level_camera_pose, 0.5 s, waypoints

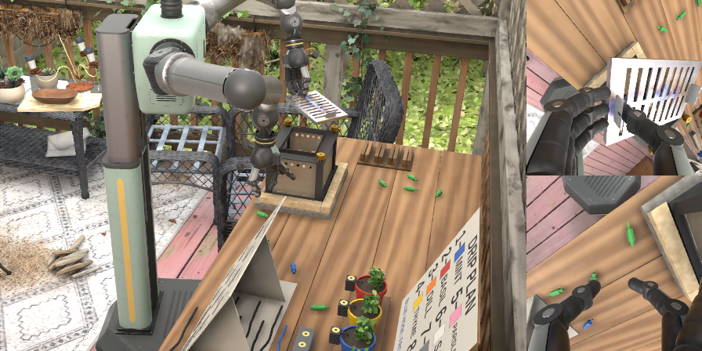R 19 981 1750, 0 100 -1, 70 0 71, 34, tips 0 -26 145, 23 103 129, 0 25 147, -23 101 130. L 145 841 2185, 17 94 -30, 49 -34 -80, 9, tips 0 13 144, 23 -13 145, 0 -14 146, -23 -13 145. Base. Camera 1113, 1 47 88, 100 -2 0
R505745688500600499570500571034t500500500i500500500m500500500r500500500 L536710796517594470549466420009t500500500i500500500m500500500r500500500 B500500500

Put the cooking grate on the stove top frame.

R505745687500600500570500571034i500501500m500501500r500502499 L541714774495590458495457410000t500475486i500513495m500514494r500513495
